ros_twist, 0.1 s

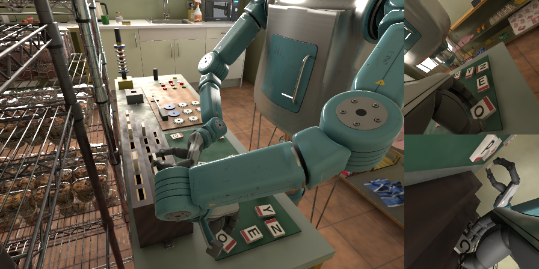R 538 86 122, 99 0 10, 0 100 -1, 28, tips 14 24 125, 21 67 125, 4 67 126. L 438 282 37, -3 2 -100, 90 44 -2, 28, tips 15 -23 125, 21 -65 126, 4 -66 125. Base. Camera 597 563 501, -30 -79 -53, -94 33 3

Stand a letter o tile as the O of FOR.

right_twist: {linear: {x: 0.003, y: 0.006, z: -0.007}, angular: {x: -0.06, y: 0.08, z: 0.00}}
right_gripper: {position: 0.014}
right_thumb: {thumb_x: 0.000, thumb_y: 0.000, thumb_z: 0.000}
right_index: {index_x: 0.000, index_y: 0.000, index_z: 0.000}
right_middle: {middle_x: 0.000, middle_y: 0.000, middle_z: 0.000}
left_twist: {linear: {x: 0.002, y: 0.000, z: 0.010}, angular: {x: -0.03, y: -0.09, z: 0.00}}
left_gripper: {position: 0.013}
left_thumb: {thumb_x: 0.000, thumb_y: 0.000, thumb_z: 0.000}
left_index: {index_x: 0.000, index_y: 0.000, index_z: 0.000}
left_middle: {middle_x: 0.000, middle_y: 0.000, middle_z: 0.000}
cmd_vel: {linear: {x: 0.000, y: 0.000}, angular: {z: 0.00}}
